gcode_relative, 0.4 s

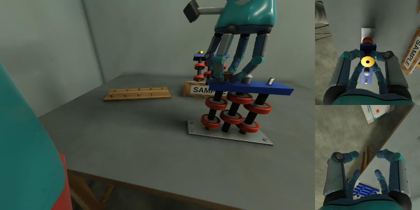R 356 -285 218, 0 0 -100, 94 33 0, 57, tips 0 -35 123, 35 0 123, 0 35 123, -35 0 123. L 407 117 159, -1 1 -100, 16 99 1, 23, tips 0 19 123, 18 0 123, 0 -17 123, -18 0 123. Base. Head 44 30. Camera 142 63 215, 62 60 -50, 69 -72 0

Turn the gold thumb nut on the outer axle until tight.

T1 G91 G1 X0.0 Y0.0 Z0.0 A0.0 B0.0 C0.0 S57.0
T2 G91 G1 X0.6 Y-0.4 Z0.5 A-0.3 B-0.3 C-46.7 S7.8
T2 M100 (thumb) 0.0 4.1 1.5
T2 M100 (index) 5.6 0.0 3.5
T2 M100 (middle) 0.0 -4.2 2.8
T2 M100 (ring) -4.9 0.0 2.4
